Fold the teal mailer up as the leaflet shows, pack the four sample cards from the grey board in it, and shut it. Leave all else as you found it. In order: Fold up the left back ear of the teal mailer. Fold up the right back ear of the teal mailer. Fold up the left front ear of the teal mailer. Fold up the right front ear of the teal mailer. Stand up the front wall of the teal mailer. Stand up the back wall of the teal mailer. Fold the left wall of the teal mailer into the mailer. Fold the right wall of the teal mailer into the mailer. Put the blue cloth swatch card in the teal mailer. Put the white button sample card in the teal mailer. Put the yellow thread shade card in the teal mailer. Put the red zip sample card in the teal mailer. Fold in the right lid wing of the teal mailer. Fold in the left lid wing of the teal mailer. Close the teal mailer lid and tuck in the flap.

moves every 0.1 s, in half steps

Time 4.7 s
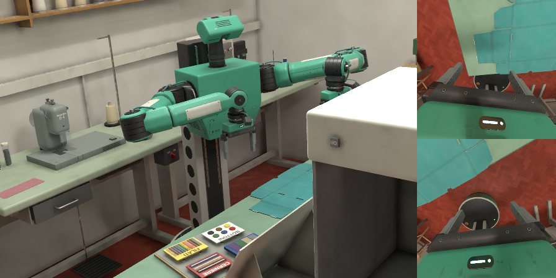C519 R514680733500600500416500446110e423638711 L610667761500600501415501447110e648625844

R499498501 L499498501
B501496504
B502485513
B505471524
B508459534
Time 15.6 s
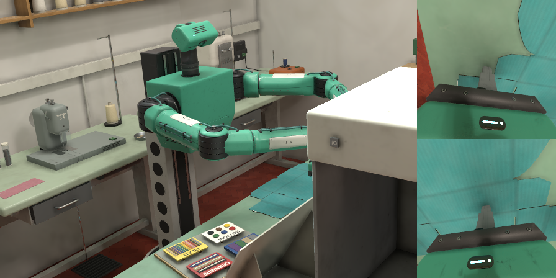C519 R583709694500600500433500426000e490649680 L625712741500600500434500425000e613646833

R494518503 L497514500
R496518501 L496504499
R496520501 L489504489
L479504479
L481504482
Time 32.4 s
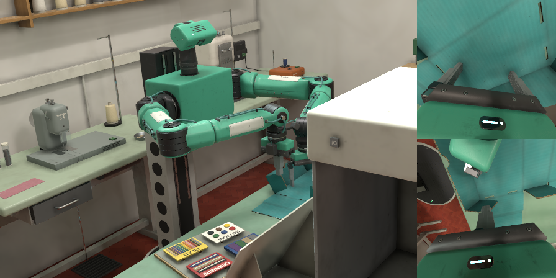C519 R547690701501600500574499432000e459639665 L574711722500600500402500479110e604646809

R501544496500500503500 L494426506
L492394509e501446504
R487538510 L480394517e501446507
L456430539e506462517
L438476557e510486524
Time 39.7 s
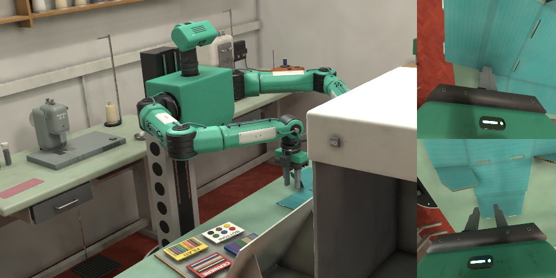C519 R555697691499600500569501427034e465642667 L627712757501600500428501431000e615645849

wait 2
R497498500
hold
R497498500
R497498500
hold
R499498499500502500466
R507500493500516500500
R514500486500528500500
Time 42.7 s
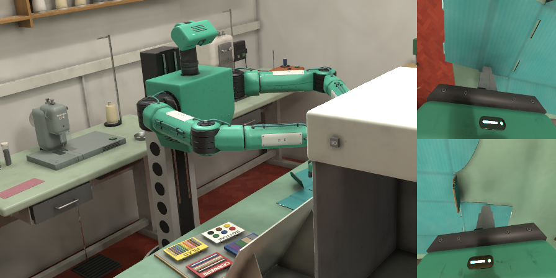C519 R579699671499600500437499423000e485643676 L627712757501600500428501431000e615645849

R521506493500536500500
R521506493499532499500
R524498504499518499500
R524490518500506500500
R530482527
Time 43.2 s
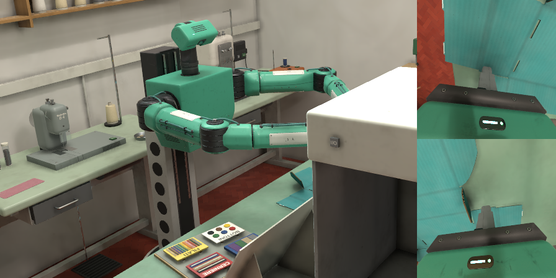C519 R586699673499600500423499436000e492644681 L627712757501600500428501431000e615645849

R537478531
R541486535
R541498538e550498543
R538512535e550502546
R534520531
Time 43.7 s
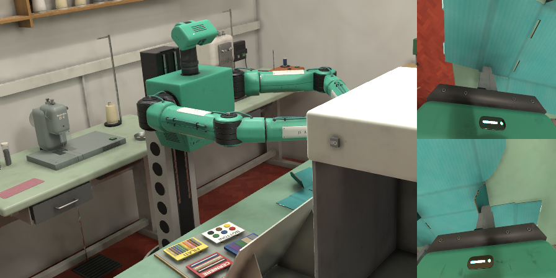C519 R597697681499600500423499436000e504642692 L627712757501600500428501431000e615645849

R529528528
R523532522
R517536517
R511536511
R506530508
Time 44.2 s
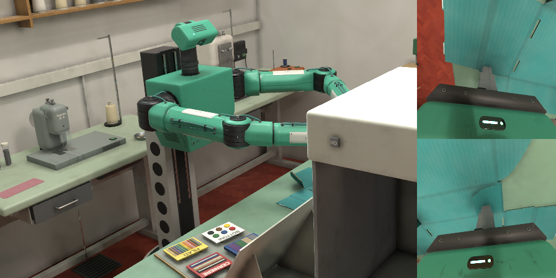C519 R603707687499600500423499436000e511648700 L627712757501600500428501431000e615645849

R500524503
R499528504
R497534503
hold
R497530503
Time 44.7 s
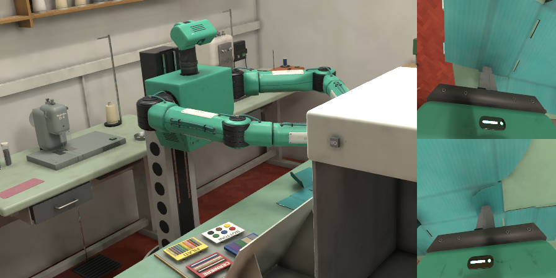C519 R603707687500600499423500436000e511649701 L626712757501600500428501431000e615645849

R499510504
R497488509
R480478534e479484470
R460478564e454484447
R447484571e453490448
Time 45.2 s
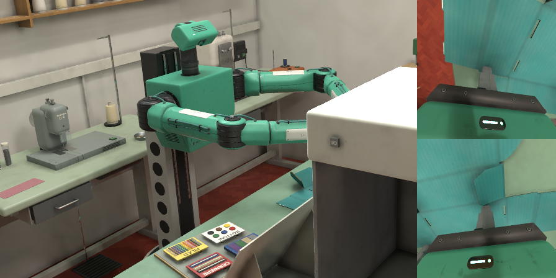C519 R600704694499600499423499436000e506646694 L626712757500600500428500431000e615645849

R448488573e461494462
R450488574e469494469 Le499506493
R450488574e473494476
R448488573503500500500
R450488571
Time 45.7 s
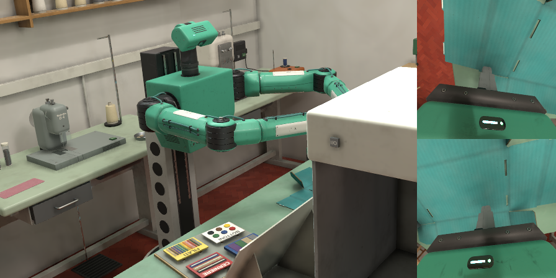C519 R584702716500600500423500436000e497644685 L626712757500600500428500431000e615645849

R450506568
R454522561
R471530536
R490532510e503516503 L494502500
R497534500e504514504 L494482500
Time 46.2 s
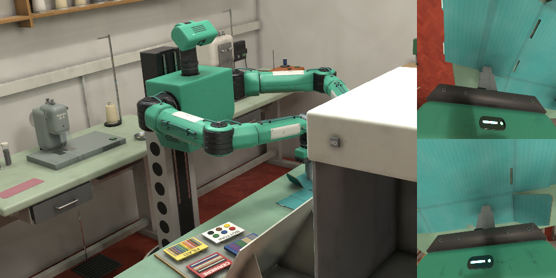C519 R577709727499600500423499436000e494647683 L626712758500600500428500431000e615645849

R497532500 L493456504
R497520500 L487432516
L485430527
L489458520
L496486504
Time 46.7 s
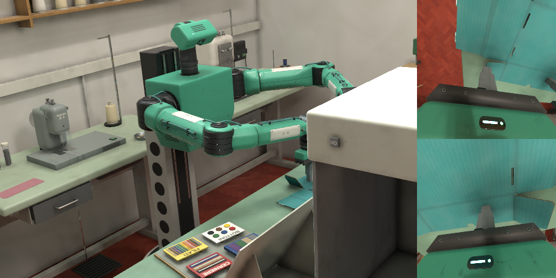C519 R577710727500600500423500436000e494648683 L624698762501600500428500431000e615640854

hold
hold
hold
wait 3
L501500499
hold
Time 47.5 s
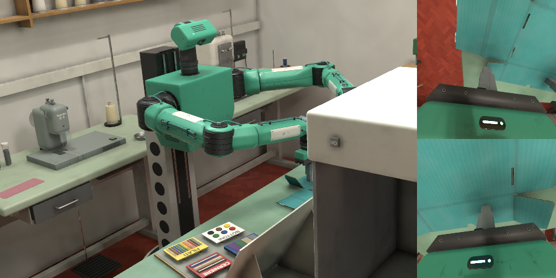C519 R577710727500600500423500436000e495648684 L624698761500600500428500431000e615640854

hold
hold
L511516517
L521534532
R497520500 L517550525
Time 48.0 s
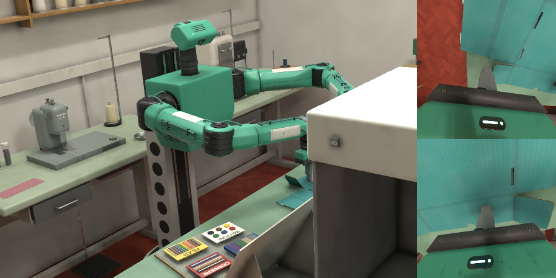C519 R577710727499600500423499436000e495648684 L627703766500600500428500431000e615642857

L507554510
L496538499e500512497
L490514493500502500500e500500492
L486500489500508500500
L484492487500514500500
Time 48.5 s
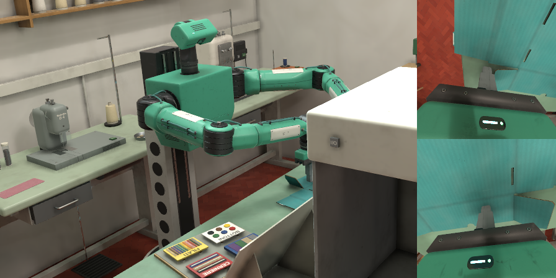C519 R577710727500600500423500436000e495647684 L625710765500600500425500434000e615644857

L486478489
L487462490
L481458485
L474458478
L466466472
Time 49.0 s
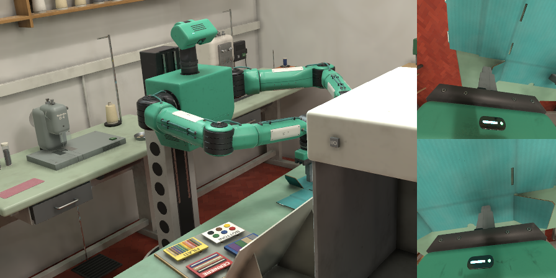C519 R577710727500600500423500436000e495647684 L620700760500600500423500436000e615641854

L459474468
Re503512503 L456486465e497490460
L456498462e497492458
L457510464
L460520469
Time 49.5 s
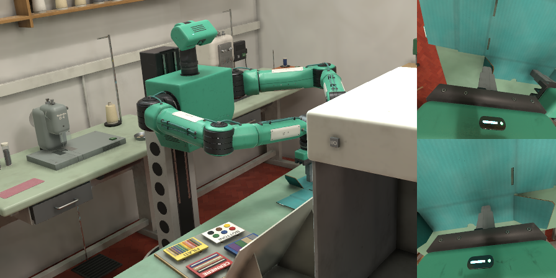C519 R577710727500600500423500436000e495647684 L609699751500600500423500436000e615639844

L466528475
L473534479
L480538483
L484538487
L490532493
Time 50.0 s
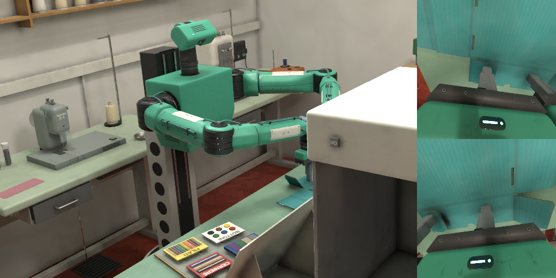C519 R577710727500600500423500436000e495647684 L603709746500600500423500436000e614644838

L496524496
L499518499
R494520500 L496520499
R483518497500498500500 L483516500
R467514496501496501500 L463514500501496501500e499498490
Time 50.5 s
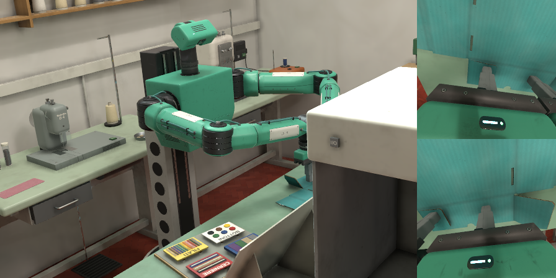C519 R576710727501600500423500436000e494647683 L601710746501600499424500435000e614646837

R439514493500492503500 L431514502501492501500e497502486
R414512491500488503500 L404514504501490501500e496510479
R404512490501488501500 L393516504501490501500e494510472
R405512488500488500500 L394516505503490503500
R411512491500488503500 L398516507503490503500
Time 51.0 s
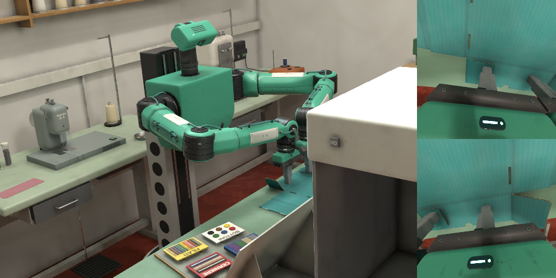C519 R554710724501600500431500428000e478647673 L577710746501600499431500428000e613645832

R424510492500490503500 L411516505503490503500
R450510496 L442516505
hold
hold
R496510499 L492516503
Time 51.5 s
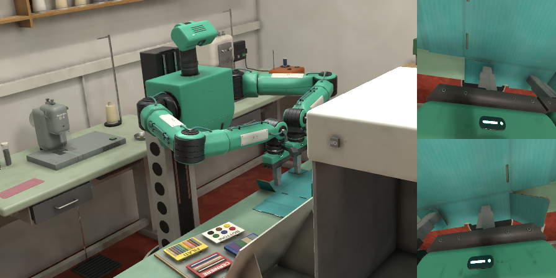C519 R546710724500600500433500426000e471647669 L569710746501600499434500425000e611645827

R494504497
R493472490
R491438480
R483426466e467460488 Le497510494
R468438452e452462483
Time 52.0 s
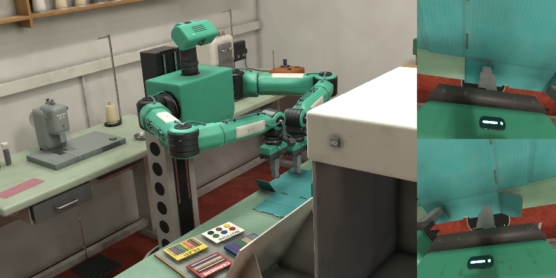C519 R543698718500600500433500426000e466641667 L569710746501600499434500425000e611645827

R457454438
R451470433
R447486431
R447504437
R463534458
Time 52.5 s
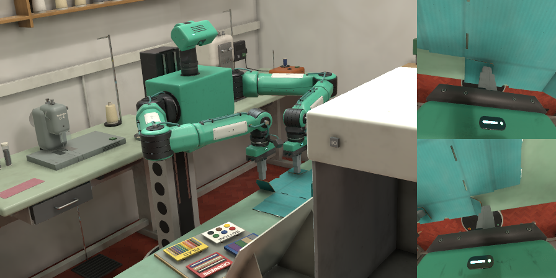C519 R531693702500600500433500426000e446639662 L569710746501600499434500425000e611646827

R486556483
R504532507499498501500e513512501
R517494522499494501500e530492504
R529476534500482500500e541484507
R534476539500470500500
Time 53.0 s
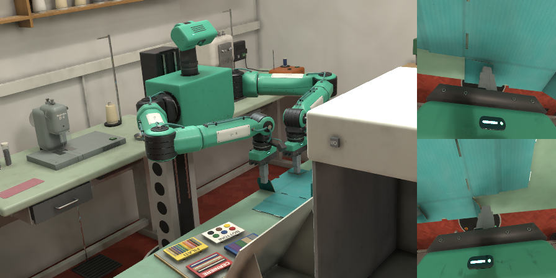C519 R533697705499600500441500419000e449640663 L568710746501600499434500425000e611646827

R537486542500464500500
R537496545500464500500
R534510542500464500500
R531520537501464499500
R524528532501464499500
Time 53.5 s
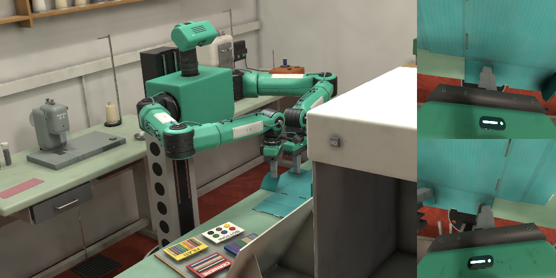C519 R543699716499600500472500404000e463641666 L568710746500600499434500425000e611646827

R520532528500464500500
R516536521499466499500
R513536515500466497500 L494512503
R506532508501464499500 L494490503e499492496
R501524504500466500500 L497470500501502501540e500478497
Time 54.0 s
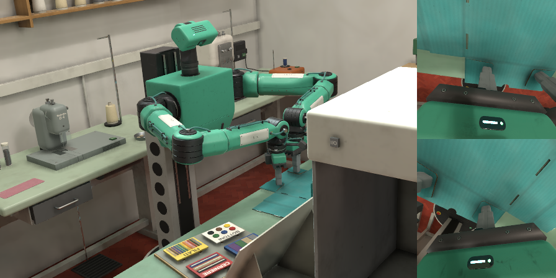C519 R547708720499600500506500400000e469646668 L568708746500600500433500426000e611645827

R497518503500480500500 L506470483500514500540
R497522503 L514486466499526499540
R497524503 L518496456500530500540
R497522503500500503500 L519498455500532500540
L518498456500532500540
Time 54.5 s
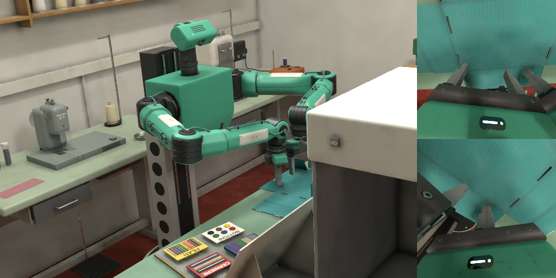C519 R547708720501600500512500401000e469646668 L572705736500600500417500445096e609643821

R497518506500498503500 L519498457499532499524
R496488510500484503500 L519502460499532499500
R492458520500470503500 L515506459500530497500
R479450527499466501500e501472499 L517514466500530497500
R461462534497464500500e493476496 L514524474499528499500
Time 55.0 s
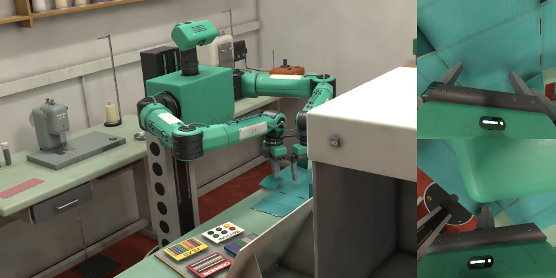C519 R543701724499600500534500406000e469643668 L578708725500600500404500473110e606644813

R455472534499464499500e486482494 L507526487500516500500
R455478531500464500500 L500524497500506500500
R456480519501464501500 L499522501
R458482503501464501500 L500518503
R459490482500466500500
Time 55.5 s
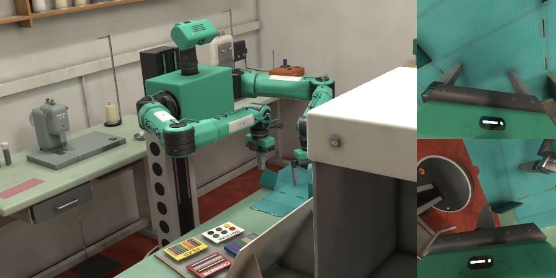C519 R531695729500600500564500423000e464639666 L578712724500600500403500478110e606647812

R464494468500468500500
R474496472500476500500
R486498483499486501500
R493498493 L500518503
hold
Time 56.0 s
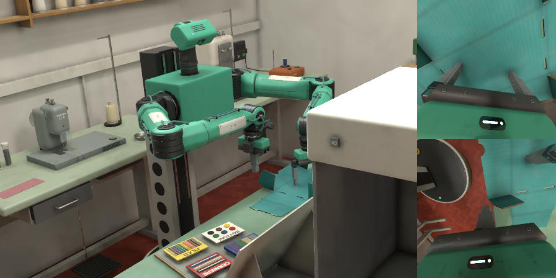C519 R526695723499600500576500434000e455639664 L578712724500600500403500478110e605647812

R501498501500500500500
R501500501
R501502501
R507512501500502500500
R516516501501504499500
R525498488
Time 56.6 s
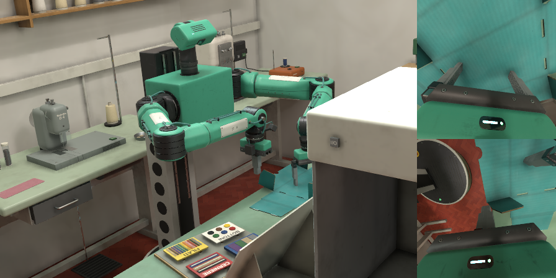C519 R528697723500600500575500433000e456641664 L578712724500600500403500478110e605647812

R534476474
R542470463
R548480457e513486504
R553496451 Le500506500
R553510449
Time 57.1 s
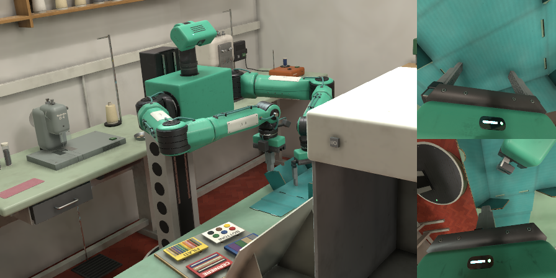C519 R541690712500600501575500433000e459637665 L578712724500600500403500478110e605647812

R549528453
R542538460499500501500 L499510504
R522532477 L492474514
L485428524500502500500
R499520499 L482394521
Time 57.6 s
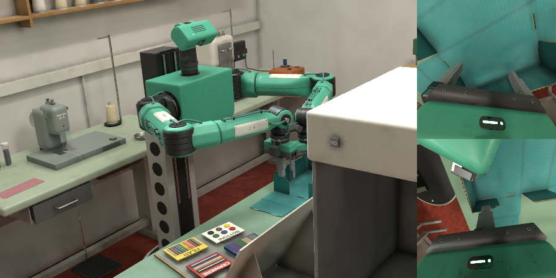C519 R548693706500600501575501433000e463639666 L576701727501600500402501479110e606643814

L480396520500502500500e503444511
L459432539
L438474557
L445528550
L468570530
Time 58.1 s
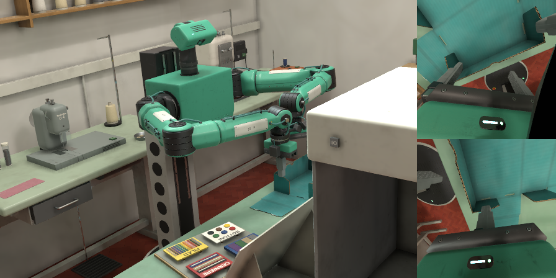C519 R548693706500600500575500433000e463639666 L564694738501600499402501479110e608636819

L490592507e503548500
L507590493e497540492
L518562481e496532490
L525532477e496520490
L518522484
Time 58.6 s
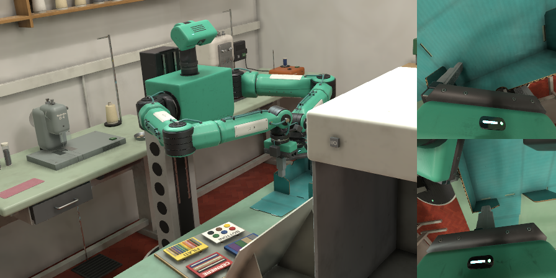C519 R548693706500600501575501433000e464639666 L568712734500600500402500479110e608645817

R499514499500500500540 L507524493
R501482496500500500540 L503520497
R510454490500500500540
R538458467499500499540
R560480447499500501540
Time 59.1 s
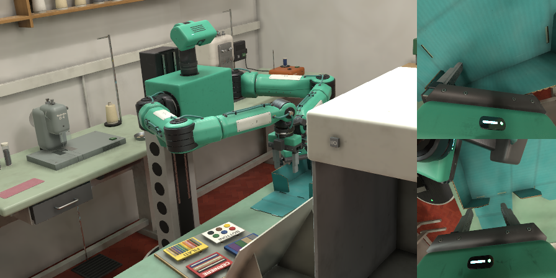C519 R554686700500600500575500433077e465636667 L568712734503600501402503479110e607646816

R569496436499502501534e544494518
R572504436500500500500e550498521
R570512437e553504524
R562528443
R538558464
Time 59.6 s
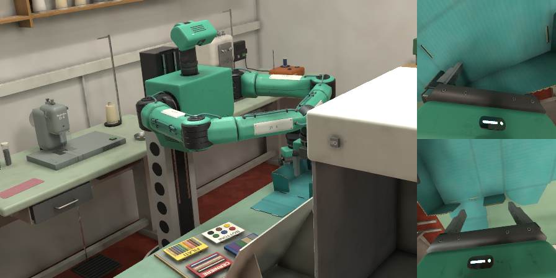C519 R572690684499600501574501433100e478637673 L568712734503600501402503479110e607646816

R514578486
R503554497
R500518500
hold
R500500500
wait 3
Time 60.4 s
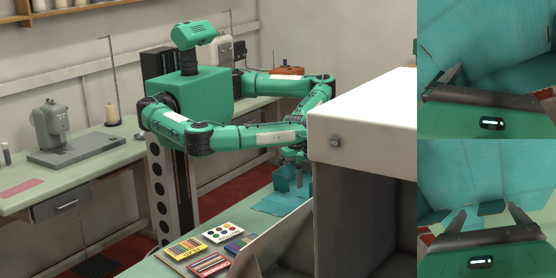C519 R573699683500600500574500433100e480643674 L568712734503600501402503479110e607646816

R503500500
hold
hold
hold
R493502507
R485500516
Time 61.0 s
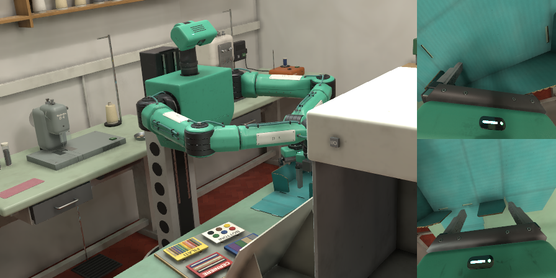C519 R572699684500600500575500433100e480643673 L568712734503600501402503479110e607646816

R476484521
R469468529
R462466539503498506500e482478490 Le503516506
R458470540506498508500
R458480540507500507500
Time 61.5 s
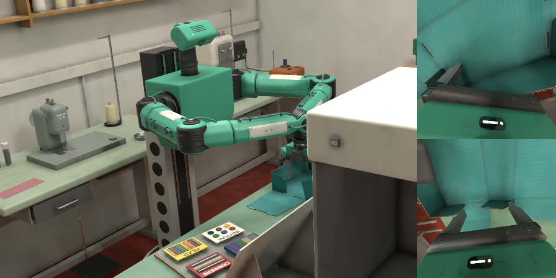C519 R564692691499600501575501434102e474639671 L568712734503600500402503479110e607646816

R462492536506500506492
R468504530
R475516523501500501490
R480522517499500499500
R485528513497500497483
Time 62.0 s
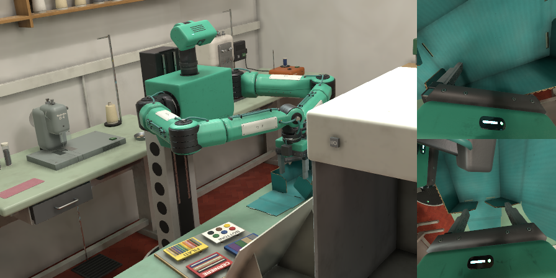C519 R557690698502600499575498433085e468638668 L568712734503600500402503479110e607646816

R490530507497500497500
R494532503499500501480 L500510500500498506500
R493538504506500508500 L499474501500492506500
R492538506510500513478 L496430504499484504500
R493540501 L497400509499480504500
